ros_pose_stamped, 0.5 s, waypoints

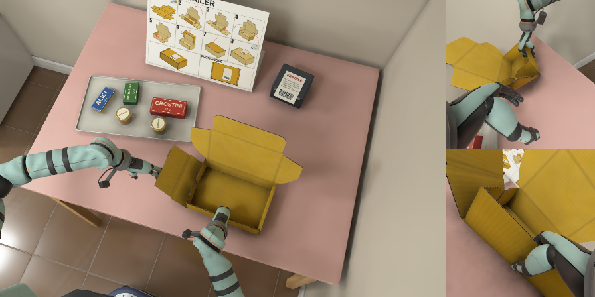R 549 -170 798, 6 0 -100, 100 0 6, 0, tips 12 33 104, 18 41 105, 3 43 104. L 563 99 861, -1 0 -100, -45 89 0, 55, tips 13 -5 104, 18 -74 106, 4 -73 105. Base. Camera 297 -293 2080, 35 16 -93, 41 -91 0
right_pose: {position: {x: 0.5491, y: -0.1703, z: 0.7975}, orientation: {x: 0.705, y: 0.708, z: 0.021, w: 0.021}}
right_gripper: {position: 0.0000}
right_thumb: {thumb_x: 0.0119, thumb_y: 0.0329, thumb_z: 0.1044}
right_index: {index_x: 0.0175, index_y: 0.0413, index_z: 0.1052}
right_middle: {middle_x: 0.0031, middle_y: 0.0428, middle_z: 0.1041}
left_pose: {position: {x: 0.5632, y: 0.0990, z: 0.8609}, orientation: {x: 0.231, y: -0.973, z: 0.000, w: 0.006}}
left_gripper: {position: 0.0554}
left_thumb: {thumb_x: 0.0126, thumb_y: -0.0055, thumb_z: 0.1043}
left_index: {index_x: 0.0176, index_y: -0.0735, index_z: 0.1057}
left_middle: {middle_x: 0.0036, middle_y: -0.0735, middle_z: 0.1051}
base: {forward: 0.0000, left: 0.0000, turn_left: 0.000}

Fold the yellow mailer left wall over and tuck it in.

right_pose: {position: {x: 0.5482, y: -0.1705, z: 0.7895}, orientation: {x: 0.705, y: 0.708, z: 0.018, w: 0.018}}
right_thumb: {thumb_x: 0.0181, thumb_y: 0.0685, thumb_z: 0.0833}
right_index: {index_x: 0.0151, index_y: 0.0175, index_z: 0.0916}
right_middle: {middle_x: 0.0039, middle_y: 0.0318, middle_z: 0.0982}
left_pose: {position: {x: 0.5831, y: 0.0415, z: 0.8963}, orientation: {x: 0.126, y: -0.992, z: -0.001, w: 0.005}}
left_gripper: {position: 0.0564}
left_thumb: {thumb_x: 0.0131, thumb_y: -0.0049, thumb_z: 0.1043}
left_index: {index_x: 0.0177, index_y: -0.0739, index_z: 0.1057}
base: {forward: 0.0000, left: 0.0003, turn_left: 0.000}
